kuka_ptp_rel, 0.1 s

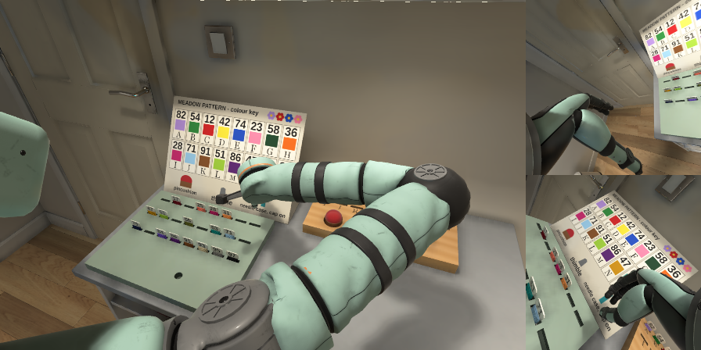R joints 77 93 -70 128 62 -70 103, 535 -306 118, 19 2 -98, 97 -17 18, 14, tips 13 26 104, 20 53 105, 5 53 106. L joints 149 70 -95 121 -115 103 -123, 447 123 344, 0 1 -100, -98 -19 0, 81, tips 13 10 103, 18 -89 104, 3 -90 105. Torso joints 163. Base. Camera -72 -242 639, 80 -12 -59, -18 -98 -5

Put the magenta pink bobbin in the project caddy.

R: PTP_REL {A1 2.02, A2 -4.20, A3 -0.21, A4 -2.56, A5 3.65, A6 -5.39, A7 3.08}
R: GRIP(14.7)
